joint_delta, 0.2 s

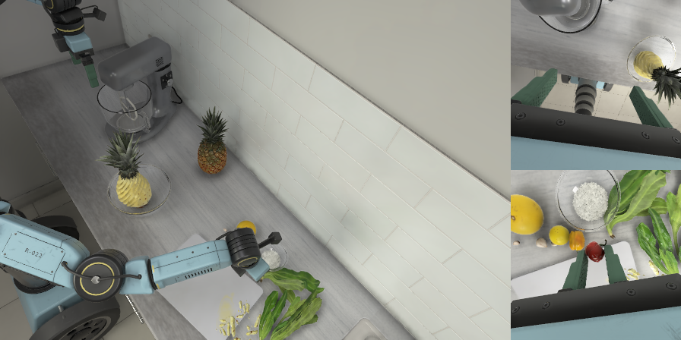R joints 57 55 -34 46 -116 82 154, 525 -620 863, 27 1 -96, 9 -100 1, 26. L joints 124 14 -93 84 -57 99 -108, 397 15 1164, 0 0 -100, 0 -100 0, 110. Torso joints 233. Camera 216 -851 1763, 46 43 -78, 77 -62 12

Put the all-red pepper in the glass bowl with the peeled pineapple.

R458539518604548528474499
